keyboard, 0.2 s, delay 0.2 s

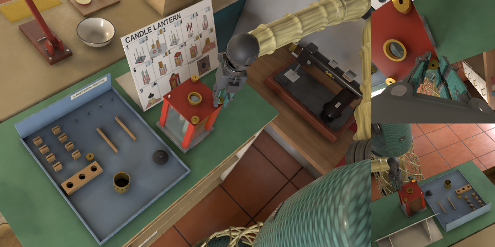R 262 839 620, 1 100 1, 100 -1 6, 22. Base. Camera 1056, 14 85 51, 99 -17 0

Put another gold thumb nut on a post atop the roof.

> q17 z11
